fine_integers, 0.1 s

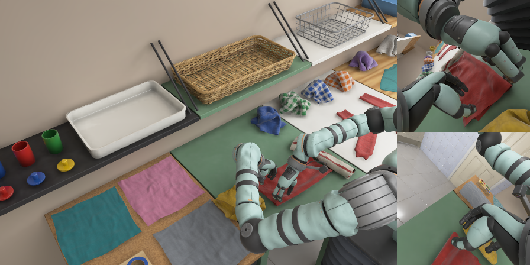R 362 127 62, 0 0 -100, 1 100 0, 30, tips 13 18 104, 18 61 105, 3 60 105. L 454 123 62, 0 0 -100, 1 100 0, 30, tips 13 -18 104, 18 -61 106, 3 -61 105. Base. Camera -125 796 1028, 64 -42 -65, -58 -81 -4
36246,12655,6158,-118,-31381,10,2990,1253,1817,10426,1766,6087,10512,331,6046,10513,45433,12309,6193,-84,-31400,16,3008,1276,-1798,10445,1812,-6080,10555,346,-6050,10534,0,0,0

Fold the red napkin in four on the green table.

36498,12658,6074,-106,-31344,6,2984,1266,1791,10428,1762,6093,10509,334,6052,10509,45695,12298,6043,-83,-31361,13,3033,1289,-1771,10447,1816,-6087,10553,349,-6057,10530,2240,-1,5
